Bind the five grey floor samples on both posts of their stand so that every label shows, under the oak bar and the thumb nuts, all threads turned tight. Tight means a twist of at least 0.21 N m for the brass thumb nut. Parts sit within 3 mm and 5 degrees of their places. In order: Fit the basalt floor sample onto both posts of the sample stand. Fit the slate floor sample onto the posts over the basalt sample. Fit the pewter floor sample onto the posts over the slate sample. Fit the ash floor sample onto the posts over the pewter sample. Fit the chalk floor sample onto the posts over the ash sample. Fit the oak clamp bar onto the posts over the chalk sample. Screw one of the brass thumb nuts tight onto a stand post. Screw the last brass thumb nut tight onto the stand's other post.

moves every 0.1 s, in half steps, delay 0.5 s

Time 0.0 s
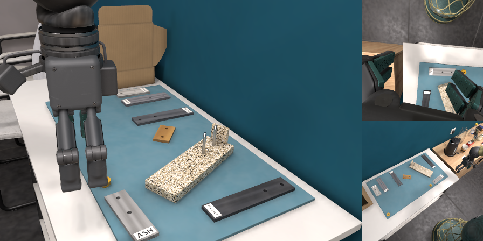C527 R467564344499600500468500595112e404428278

hold
B501500503
B503500511
B505500523
R501500504 B508500534
B511500544
B514501553
B516501562
R501502504 B517501567
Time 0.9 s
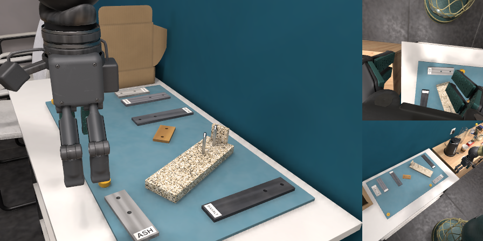C527 R467564348499600500465499594112e405428280

R499500504 B518501572
B519501576
B519502578
B519502578
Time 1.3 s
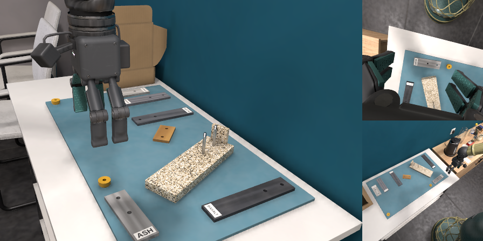C527 R467564373499600500452499588112e414428294

R497500501 B519502575
B519501571
B517501566
B515501560
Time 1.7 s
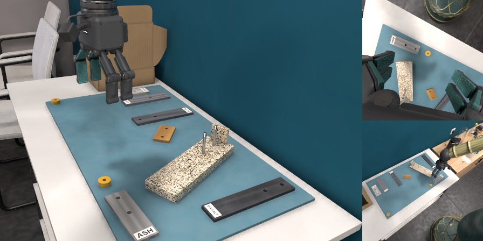C527 R460564411499600500434500575112e426428321

B513501553
R499498497 B511501543
B508501533
R503498497 B506501522
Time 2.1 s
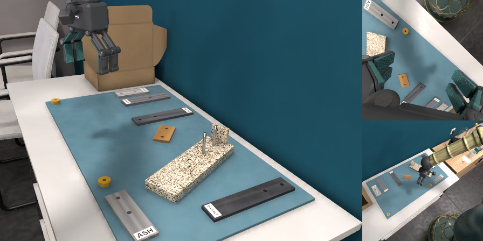C527 R444564446499600500419500558112e431428352

B503500511
hold
R501500498
hold
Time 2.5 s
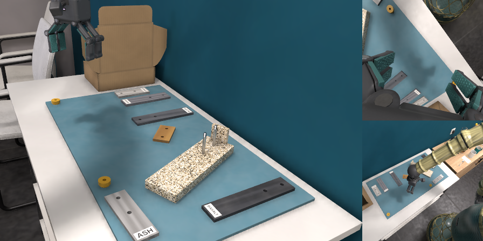C527 R429565467500600499411500545112e430428374

hold
hold
hold
R513504494
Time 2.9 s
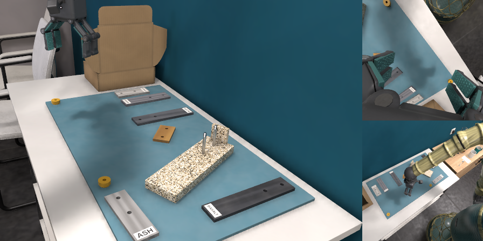C527 R426564470499600500409500542112e429428379

R530510487501496498500
R556520476501486498500
R576526466500474500500
R594534457500456500500
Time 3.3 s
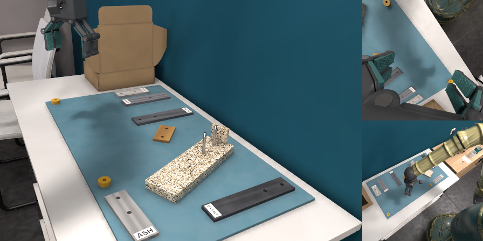C527 R426564470499600500409500543112e430428379

R605538455500440500500e617544450
R608538453500432500500e624554442
R608536453498430499460e615558439
R606536453499430497460e605562436
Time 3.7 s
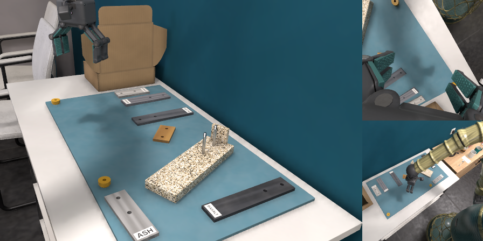C527 R435567466500600500407500536112e434429377

R605536455501430498460
R607538455501432498475
R608538453499432497500
R608538453499430497500e579578427
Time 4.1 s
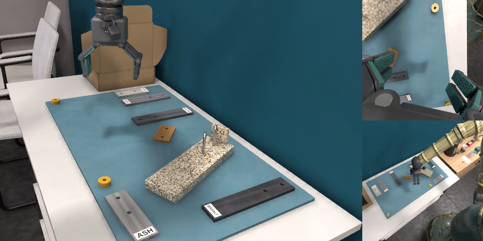C527 R458576456499600500400499491112e458438366

R607536455501430498500e574584423
R610536454501430498500e562582428
R610536454499430497500e552578433
R607536455499430497500e545578439
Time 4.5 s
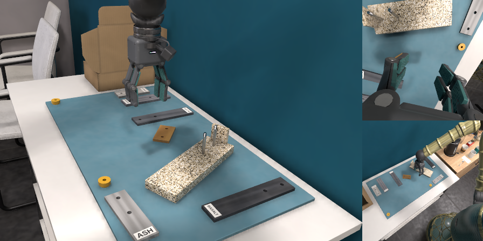C527 R482584446499600500419500442067e480453350

R607536455499432497500e538576443
R607536455499432497500e533574445
R607536457501432498500e528572452
R604536458501434498500e523566461
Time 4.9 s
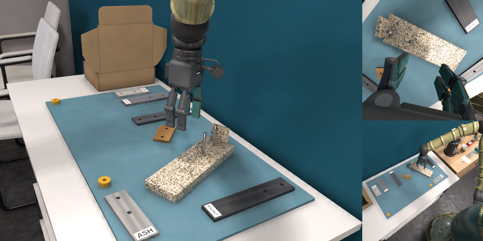C527 R506592435499600500460500408067e496471333

R600536459499440497500e519560468
R590534462499456497500e515550480
R578532467499474497500e512540489
R556528478501488498500
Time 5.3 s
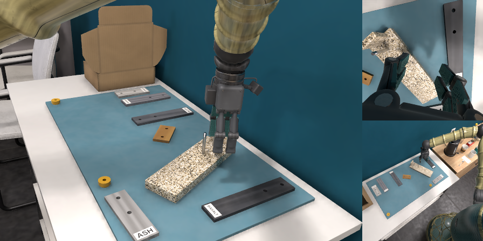C527 R529601425499600500511500401067e505489320

R531520489501496498500
R511508497
hold
hold
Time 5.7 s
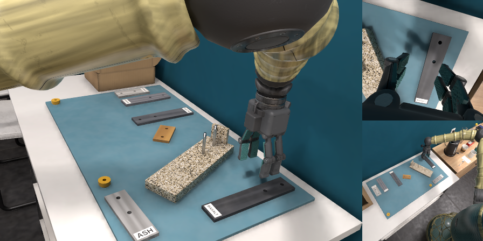C527 R550609415499600500548500412067e510503313

hold
hold
hold
R493498502
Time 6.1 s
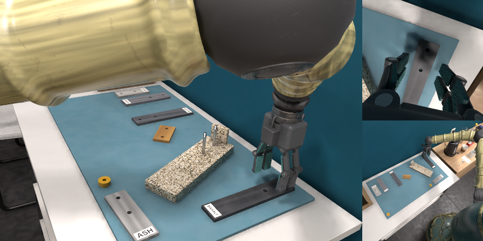C527 R557614412499600500551501414067e511507312

R493498502
R493498502
hold
hold
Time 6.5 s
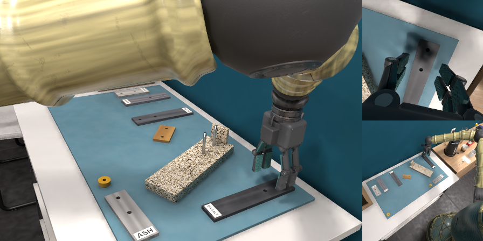C527 R557613413500600500551500414067e510505312

hold
R503504499
R506514496
R508524494
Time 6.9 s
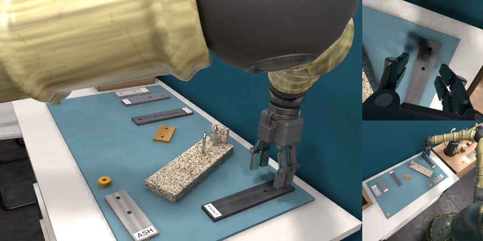C527 R555612413500600500551500414067e510505313

R509536492
R504542493
R501534498
R497522501
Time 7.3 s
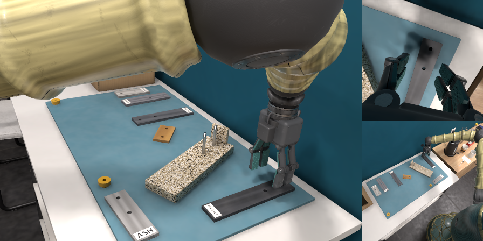C527 R555613413500600500551500414067e511506313

R495508503
hold
hold
R496498501500500500471
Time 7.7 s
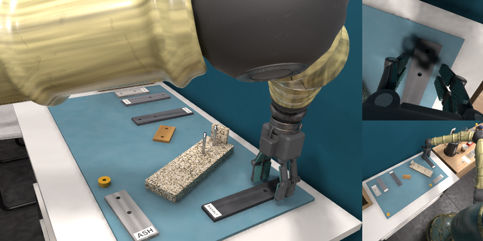C527 R557621412499600500551500414067e512508314

R496498501
hold
hold
hold
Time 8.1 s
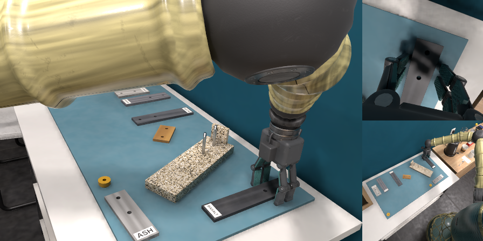C527 R557623412500600500551500414067e512508315

R500502500
hold
hold
hold
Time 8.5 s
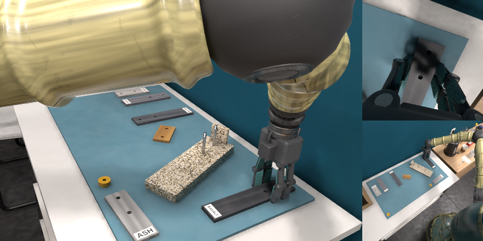C527 R557623412500600500551500414050e512508315

hold
R500488500501500498500e499502491
R494472504501498498500e497494491
R475454519501492498500e494480498
